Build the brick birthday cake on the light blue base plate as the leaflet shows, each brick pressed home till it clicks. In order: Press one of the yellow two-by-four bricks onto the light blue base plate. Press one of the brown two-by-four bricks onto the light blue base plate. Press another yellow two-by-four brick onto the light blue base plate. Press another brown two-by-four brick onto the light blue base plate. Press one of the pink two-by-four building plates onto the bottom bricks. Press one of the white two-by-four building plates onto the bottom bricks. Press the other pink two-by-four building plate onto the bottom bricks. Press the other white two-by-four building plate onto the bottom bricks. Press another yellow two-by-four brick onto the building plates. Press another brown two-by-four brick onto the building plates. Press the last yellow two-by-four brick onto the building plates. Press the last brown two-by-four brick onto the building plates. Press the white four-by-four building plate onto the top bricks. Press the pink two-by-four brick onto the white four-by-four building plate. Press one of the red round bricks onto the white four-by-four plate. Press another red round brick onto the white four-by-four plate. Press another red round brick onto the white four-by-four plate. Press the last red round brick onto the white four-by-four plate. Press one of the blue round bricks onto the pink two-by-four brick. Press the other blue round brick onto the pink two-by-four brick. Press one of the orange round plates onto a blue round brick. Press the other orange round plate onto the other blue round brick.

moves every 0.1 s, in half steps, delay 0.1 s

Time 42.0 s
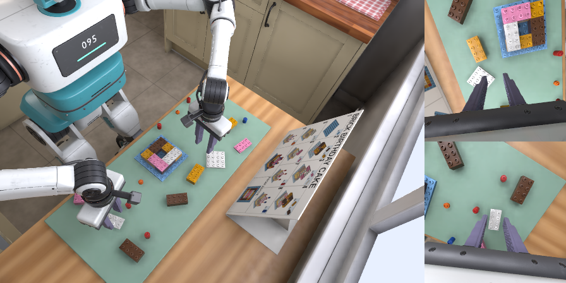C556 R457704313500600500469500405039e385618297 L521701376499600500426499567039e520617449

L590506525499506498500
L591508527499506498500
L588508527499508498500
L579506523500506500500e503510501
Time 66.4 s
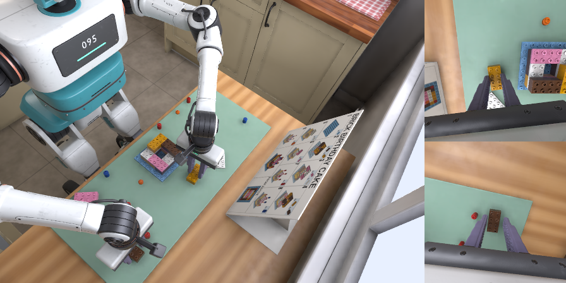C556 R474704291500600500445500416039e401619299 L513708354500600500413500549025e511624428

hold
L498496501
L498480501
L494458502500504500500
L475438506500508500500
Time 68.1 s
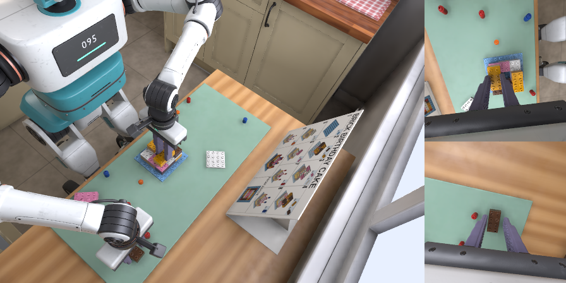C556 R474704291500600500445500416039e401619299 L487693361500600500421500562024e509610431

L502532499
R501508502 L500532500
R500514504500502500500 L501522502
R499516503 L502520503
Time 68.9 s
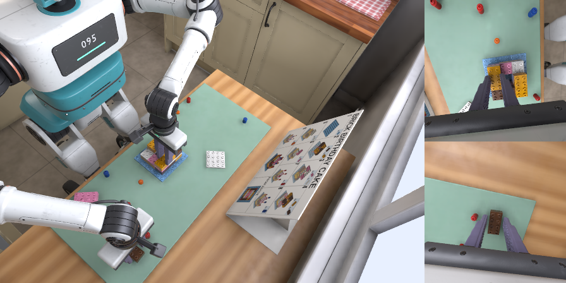C556 R474707292500600500444500417039e402620299 L488701361500600500421500561025e510614430

R502506499 L500506500
L500502500
hold
hold
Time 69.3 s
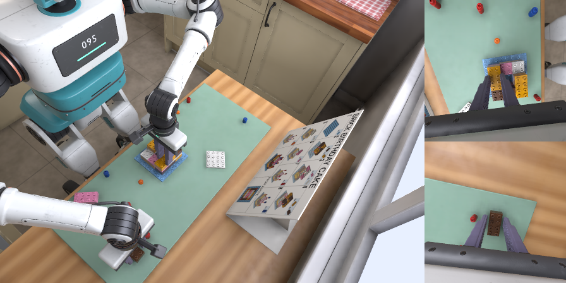C556 R474709292500600500444500417039e402621299 L488701361500600500421500561024e510614430

hold
R500500500500500500460 L500502500500500500511
hold
hold
hold
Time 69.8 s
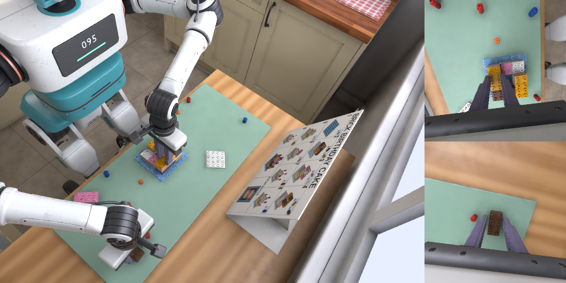C556 R474708292500600500445500417036e402621299 L488701361500600500421500561024e510614430

hold
hold
R500496500 L503496501
R500478504 L509484506500496500500
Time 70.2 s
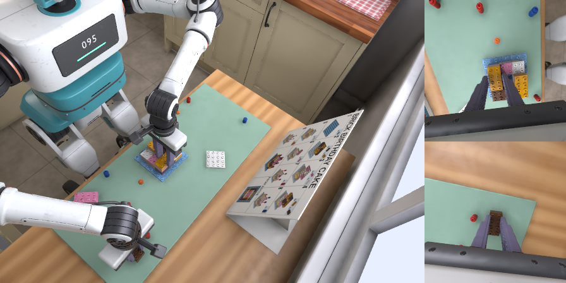C556 R474708292500600500445500417024e402620299 L488701361500600500421500561035e510614430

R501458516 L520474516500488500536
R502446548500502500500 L542478532500478500500
R504444581e500460512 L565488546500470500500
R506454598501502502500e507460515 L577494550501468502500
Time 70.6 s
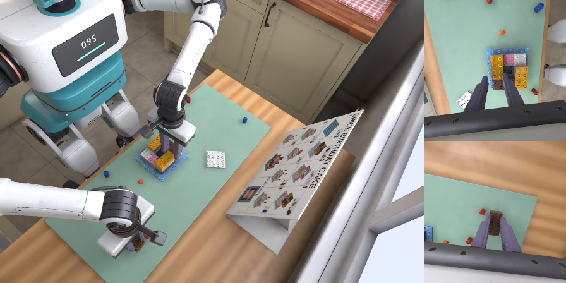C556 R474699299500600500444500417024e401617300 L495697366500600500414500551046e512612435

R506466606501504502500 L579498549501466502500
R505476608 L582502543500466500500
R506482610503502501500 L584506534502466499500
R506488610503504501500 L585512517502466499500
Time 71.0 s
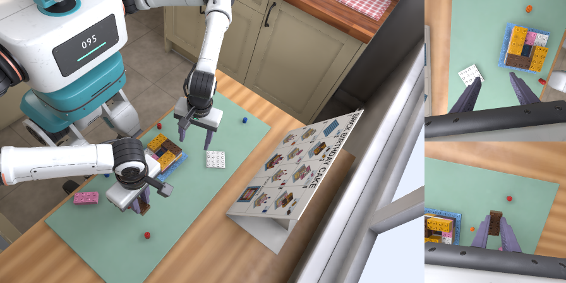C556 R476691326500600499442500419024e406608304 L515697377500600500403500524071e519612450

R505492608 L582518498500468500500
R506494610500502500500e545474533 L564524473499470498500
R506498610502504499500e549474540 L541528460501474497500
R504506599 L519524466501484497500
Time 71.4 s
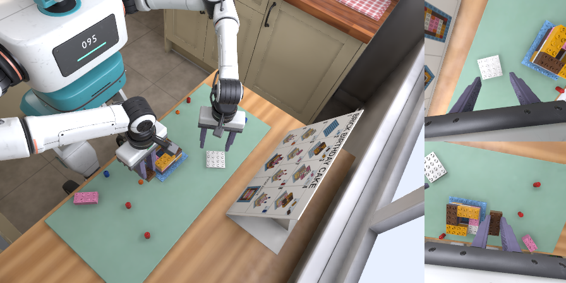C556 R477690350500600499440499420024e416602312 L529702373499600500400499502071e519618445

R502510582 L506516480499492498500
R502510556 L502508492499496498500
R502510529500502500500
R502508511
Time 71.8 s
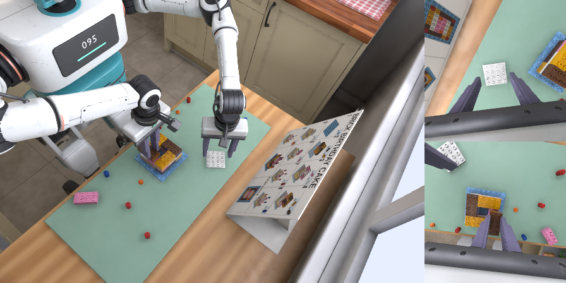C556 R477692363500600500439500421024e423601317 L530704370500600500400500497071e518620442

hold
hold
hold
R499516498500500500507
R500532500 L500502500
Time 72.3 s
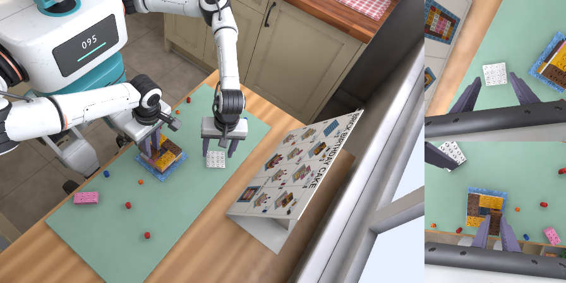C556 R478693363500600500439500421024e423602317 L530704370500600500400500497071e518619442

R503532501 L500512500
R504522500 L500524500
R502520499 L500528500
R502522499499502498500 L500526500
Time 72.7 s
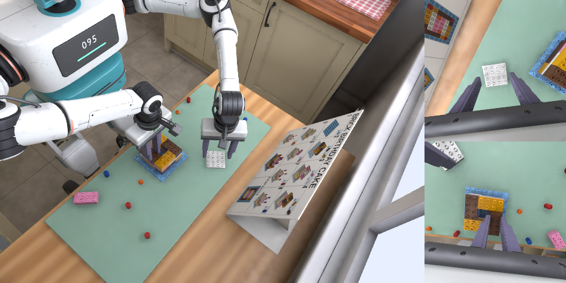C556 R478699363500600500439500421025e425605317 L530707370500600500400500498071e518622442

R500530500497500495500 L500522500
R500538500497500495500 L502516499
R500522500500500500500 L502510499
R500506500503500505500
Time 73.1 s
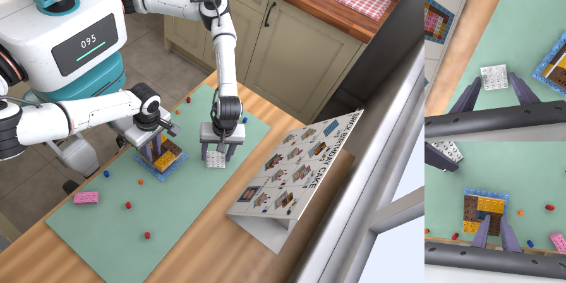C556 R478701363503600498438500421025e425605317 L529711370500600500400500498071e518623441

R500502500503500505500 L502504499
hold
hold
hold
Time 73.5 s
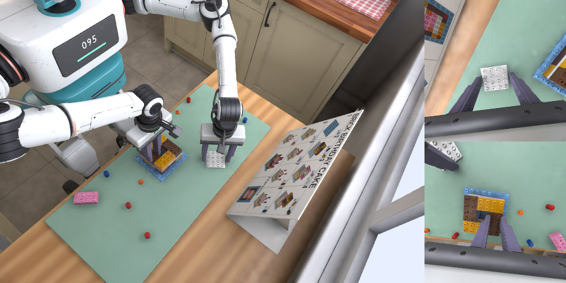C556 R478701363500600500439500421025e426606317 L530712370500600500400500497071e518624441

R500502500500500500511 L502500499500500500460
L500500500500500500460
L500500500500500500460
hold
L500500500500500500460
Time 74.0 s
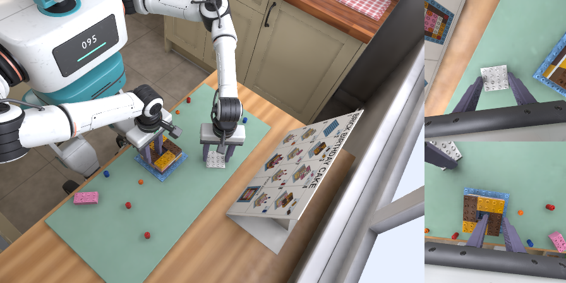C556 R478701363500600500438500421036e426606317 L530712370500600500400500498057e518623441

L500500500500500500490
R499496498 L500498500500500500490
R491484494500494500500 L498484501500496500490e498486501
R478472484500488500504 L493466500500488500500e495470503
R451476465500478500500 L478450500500476500500e494464506
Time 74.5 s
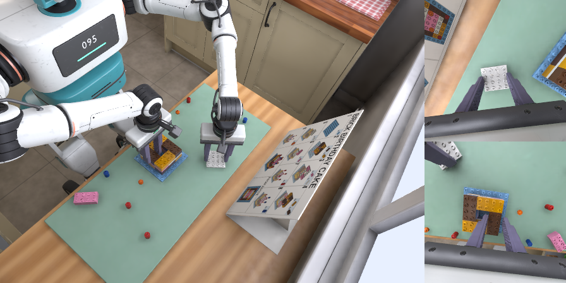C556 R477699362500600500441500419036e422604315 L529709370500600500400500495056e518620442

R429488448500466500500 L457444499501468502500e493462507
R419498440501462502500 L442450499501464502500e489460502
R418504439501462502500 L434460497500464500500
R418508439500462500500 L430472498500464500500
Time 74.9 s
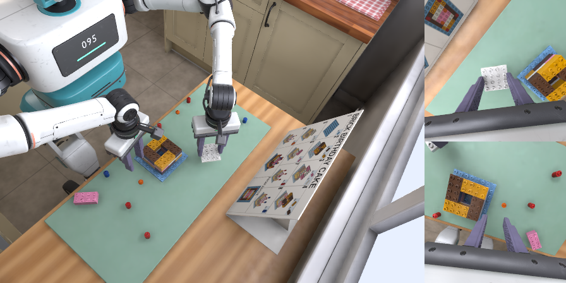C556 R464696352500600500459500409040e409604307 L521699370500600500403500474056e517614443

R419512440498462501500e398522468 L427478497501464502500
R417514441498462501500e398528478 L425482498501464502500
R420516442499462503500e393538481 L423486499501462502500
R429520448499466503500e400550485 L423492499500462500500
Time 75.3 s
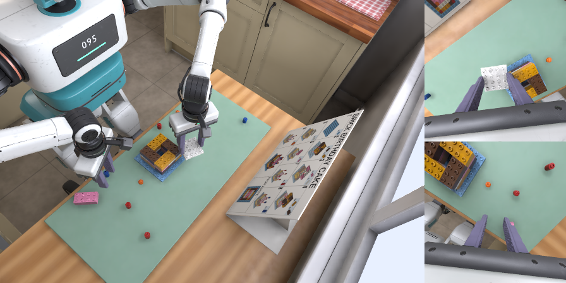C556 R446698339501600500487500401040e385610299 L505694369500600500414500449056e513606441

R441522457498472501500e417556494 L425498498500464500500
R461520473498480501500 L432502498498468501500
R481514486498488501500 L442508499499472503500
R494508494 L464510499501480502500
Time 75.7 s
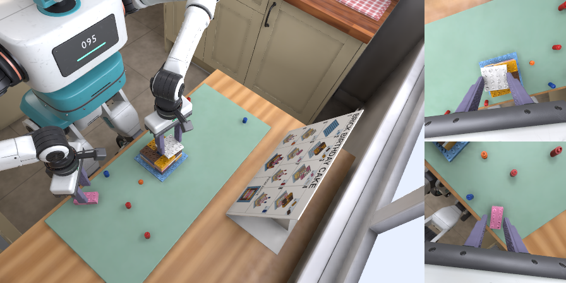C556 R432703330500600500510500401040e365622297 L487693369500600500433500426056e507600436

L483512499501490502500
L494508499500496500500
hold
hold
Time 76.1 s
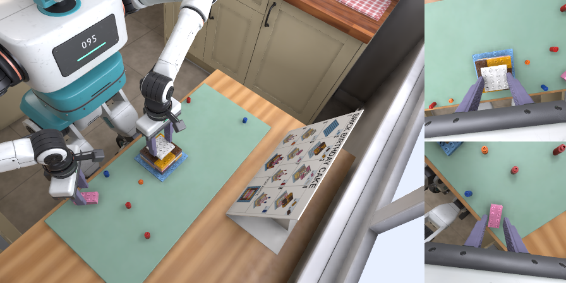C556 R432704329500600500511500401040e366622297 L484695369500600500439500421056e506600435

R501506502 L500510500
R503514501 L500520500
R503518501 L500522500500498500500
R502516499 L500522500
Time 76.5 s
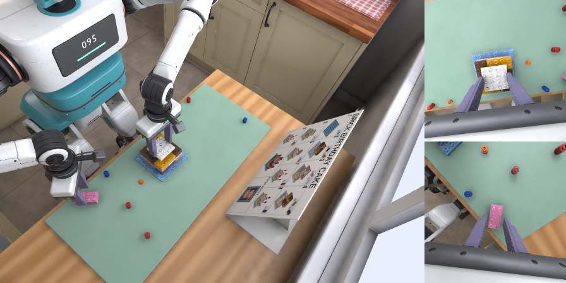C556 R432705329500600499511500401040e366622297 L484697369500600500439500421056e506601434

R500512500 L500532500
R500508500 L500542500
R502506499 L500524500
L500506500
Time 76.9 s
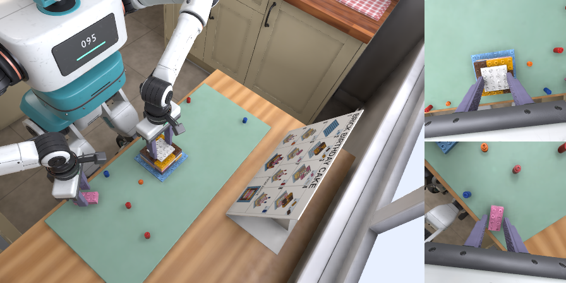C556 R432708330500600499511499401040e367623297 L484699369501600500439500421057e507602434

L500502500
hold
L500502500
hold
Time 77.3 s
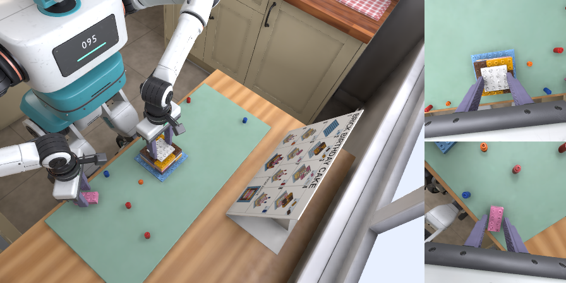C556 R432708329500600500511500401040e367623297 L484699369500600500439500421056e507602434

R502500499500500500460 L500502500501500502510
hold
R500502500
L500502500500500500500
hold
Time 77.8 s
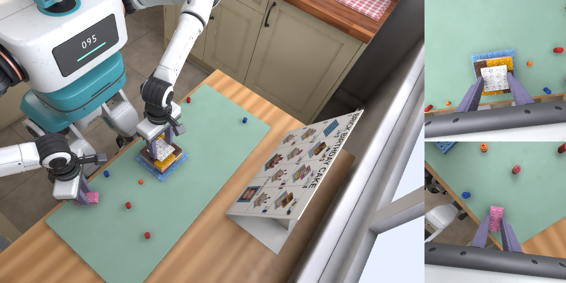C556 R433708329500600499511499401025e367623297 L484699369500600500439500421066e507602434

hold
R500498500 L499496503
R507482503500494500500 L502484511
R518466510500488500500 L509474525500498500463
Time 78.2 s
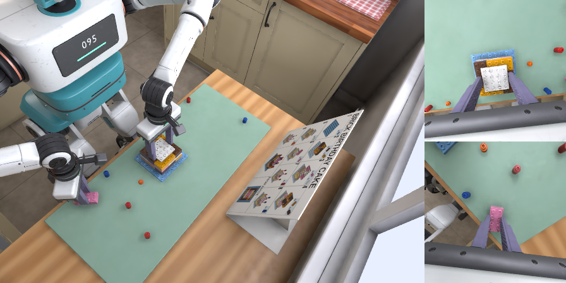C556 R433708329500600500512500401024e367622297 L484699369500600500439500421066e507601435

R543456522501480502500 L518478555500490500500
R566454536501472502500 L526490581500480500500e520470575
R576458549500468500500 L531498592500474500500e519472585
R578466555501466497500 L530502595500474500500e517480586
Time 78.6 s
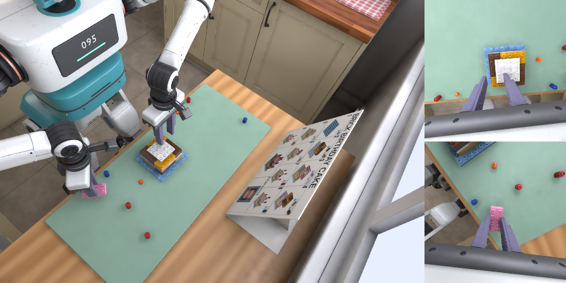C556 R441699334499600500526500403024e378616297 L487695380500600500446500416030e510597445

R577474557502466499500 L527506594501476502500e516488587
R578476559502468499500 L529510593501476502500
R578480562502468499500e592478536 L529512593503474501500
R574482564500466500500 L527512594502474499500e516528599
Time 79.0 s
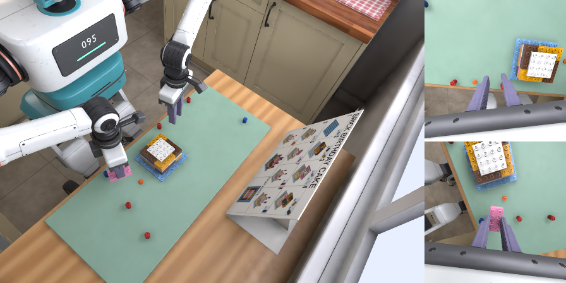C556 R461692348499600500552500415024e406608304 L495697404500600499465499406029e514594470

R574484564499466498500 L527514594502474499500e525558613
R574488564501468497500 L528520591502476499500e521576617
R566494558502472499500 L526522581502478499500e509578606
R553500549502476499500 L522522567503480501500e500570588
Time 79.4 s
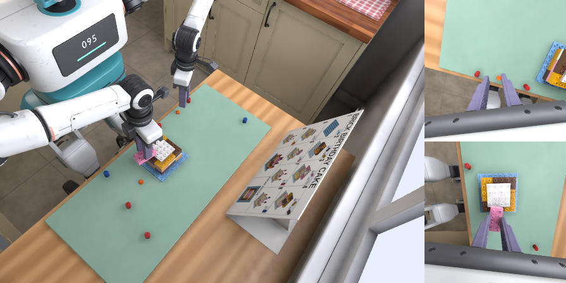C556 R475689361499600500570500429024e420606312 L500700422500600499482499402029e517605490

R538504533501482497500 L514518544503486501500e497548554
R521506518501490497500 L507514522502494499500e498528527
R508504505 L503508508502498499500e500510507
R503502501
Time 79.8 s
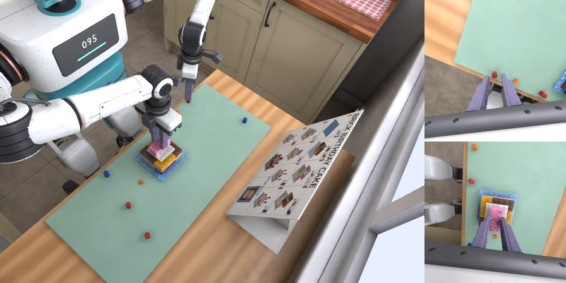C556 R483690369500600500579500439024e429608319 L503704432500600500492500400029e516617504

R500500500
hold
R500502500 L500502500
R500510500 L500512500
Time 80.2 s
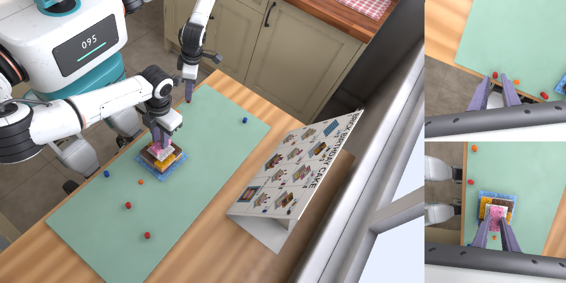C556 R484690369500600500579500439024e429608319 L503704432500600500492500400029e517617503

R500518500 L500524500
R500520500 L500528500
R500522500 L500526500
R500530500 L500522500
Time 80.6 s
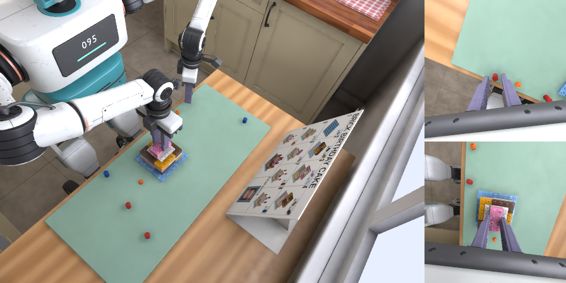C556 R484693369500600500579500439024e430609319 L503709432500600500492500400029e517618502

R499540498 L500516500
R499520498 L502510499e503518501
R499504498 L502506499e502520503
R499502498
